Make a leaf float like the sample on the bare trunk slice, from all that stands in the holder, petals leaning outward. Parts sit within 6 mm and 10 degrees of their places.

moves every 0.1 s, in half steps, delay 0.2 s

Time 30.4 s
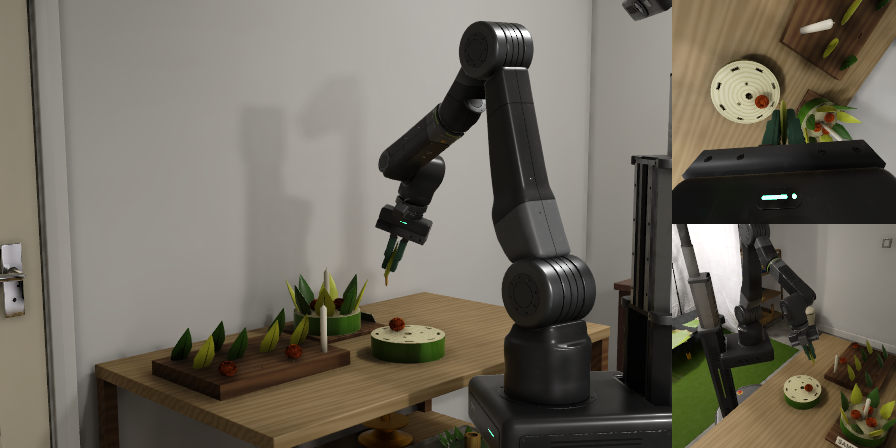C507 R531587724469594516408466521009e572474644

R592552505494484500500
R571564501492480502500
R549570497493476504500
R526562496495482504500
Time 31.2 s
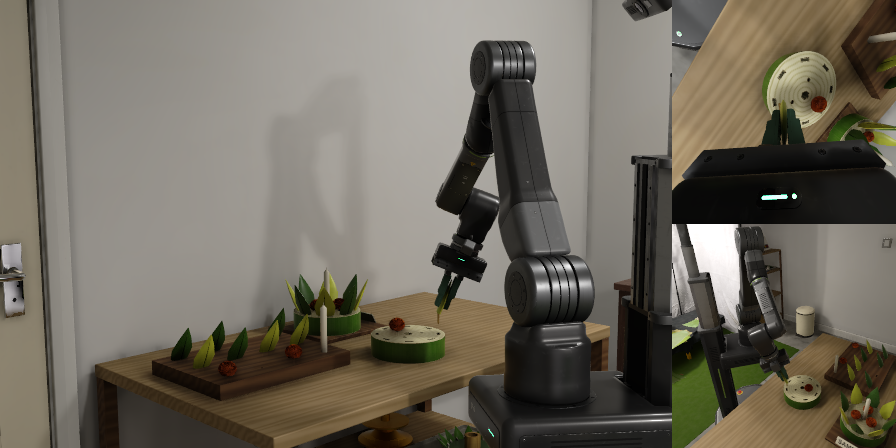C507 R557609724463593501407463503009e578480664

R499502498500500500500
R499500498
hold
hold
hold
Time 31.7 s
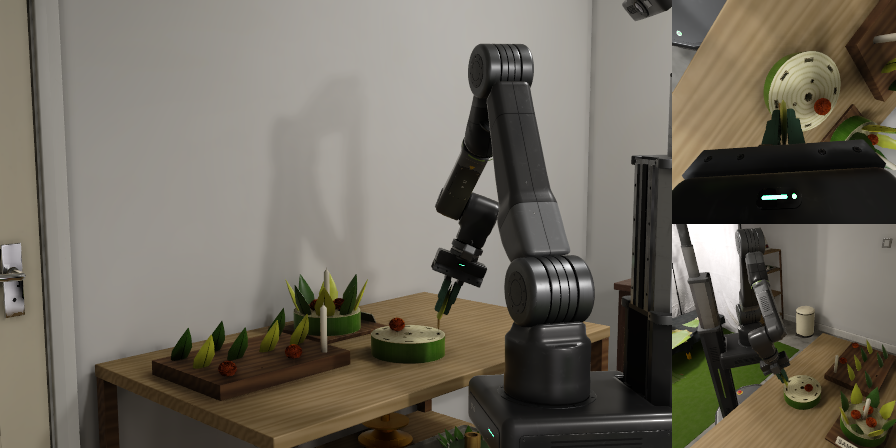C507 R557611724463593501407463503009e577482666

hold
hold
R497500499
R497500497
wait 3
R502502499
R502506499
R502508499
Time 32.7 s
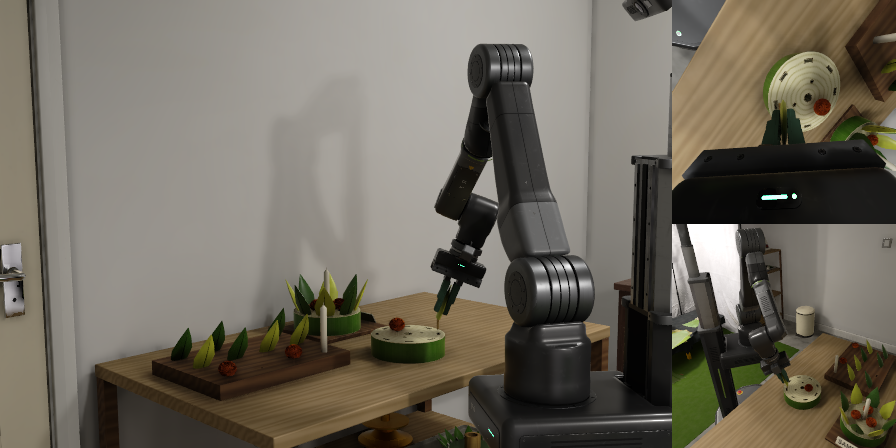C507 R556611724463593501407463503009e577482666

R501508497
R501508497
R499508498
R499506498
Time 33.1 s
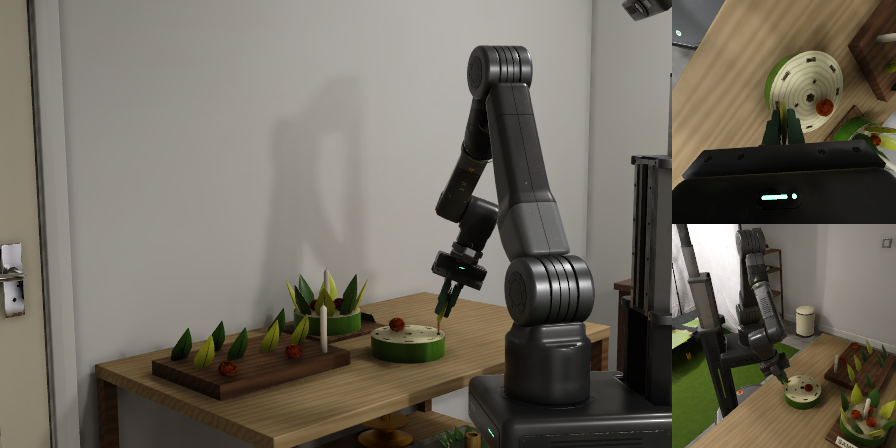C507 R557613724463593501407463503009e577483668

R499506498
R499508498
R499510498
R499510498
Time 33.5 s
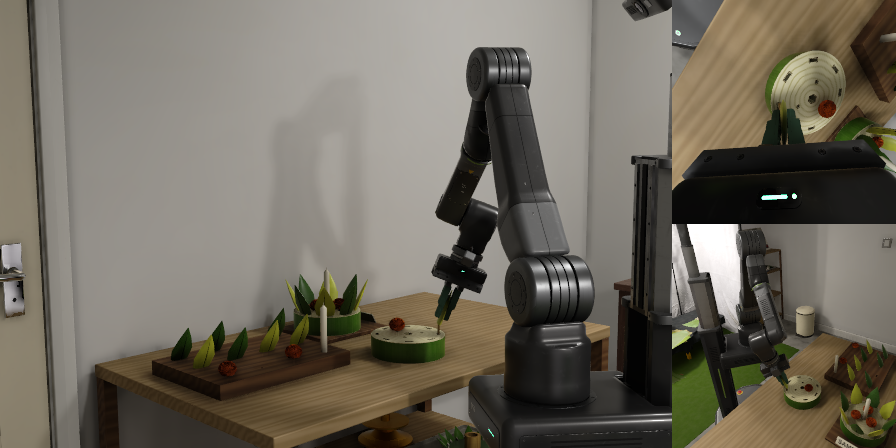C507 R557614724463593501407463503009e577483669

R499510498
R501510497
R501510497
R499510498
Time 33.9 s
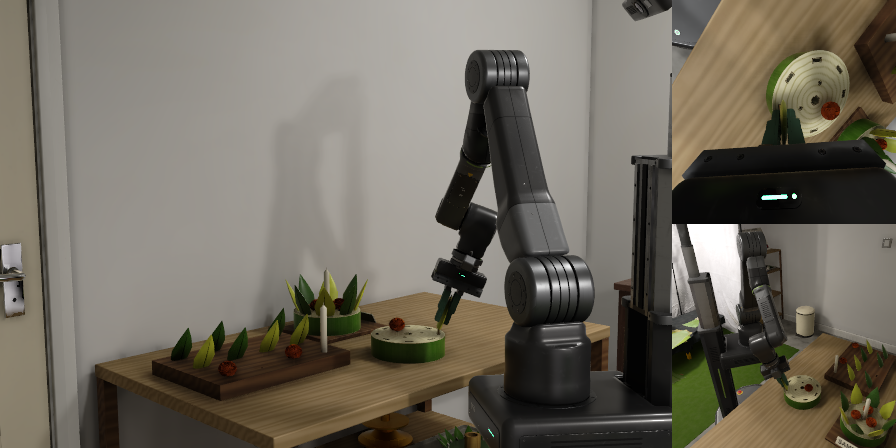C507 R557617724463593501407463503009e576484671

R499510498
R499508498
hold
R499498498
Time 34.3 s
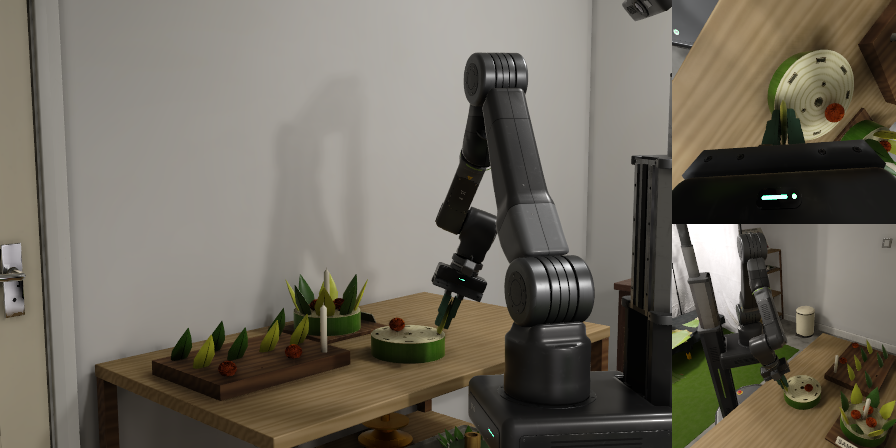C507 R557619724463593501407463503009e576486672

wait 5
R499500498500500500512
hold
hold
hold
hold
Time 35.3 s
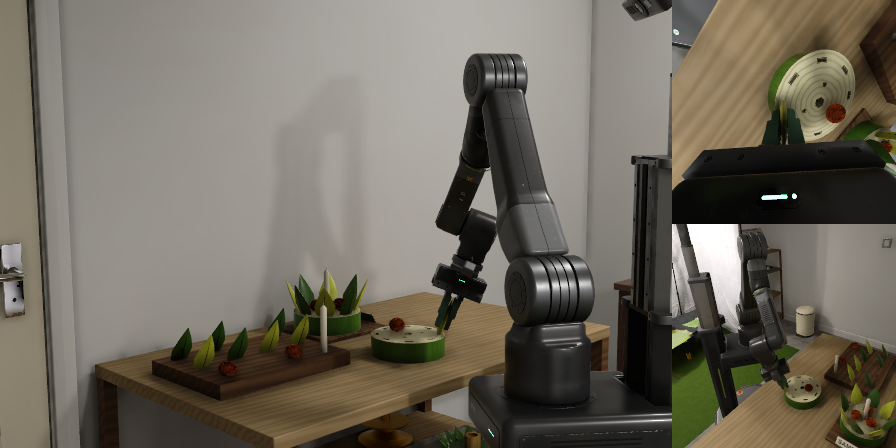C507 R557619724463593501407463503009e576486673

hold
R499498498
R501492497
R504486499
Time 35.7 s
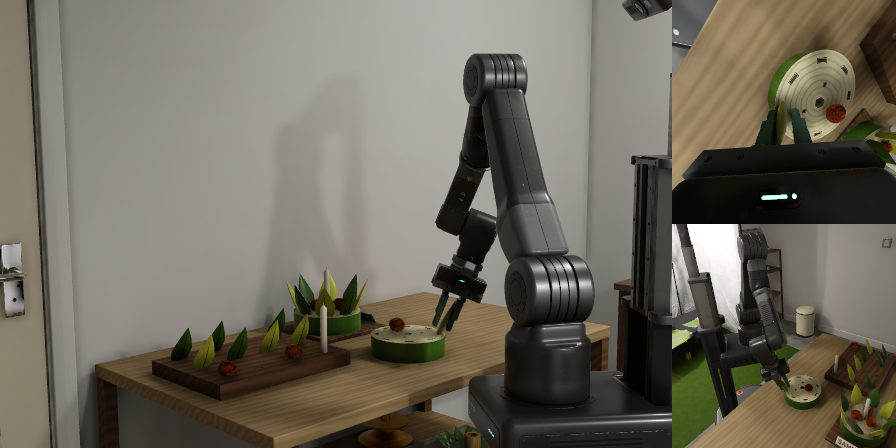C507 R557619724463593501407463503021e576486673

R508478498
R512470498
R514466498
R514468498
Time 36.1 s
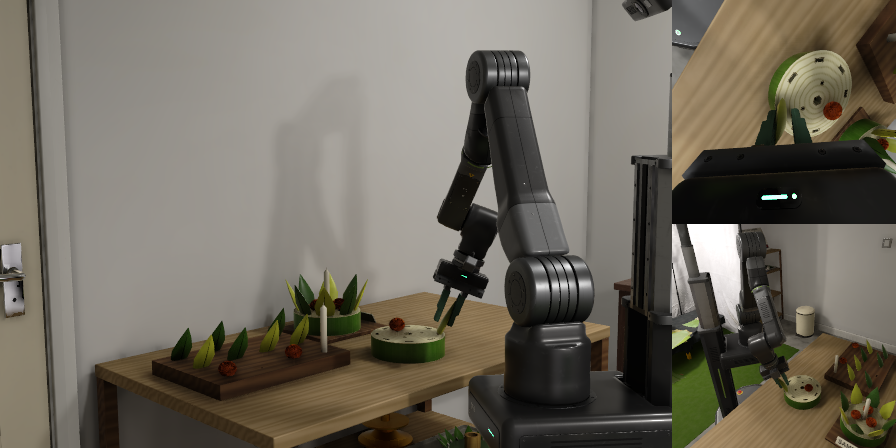C507 R558616724463593501407463503021e577484671

R510472499
R508474498
R508478498
R508480498
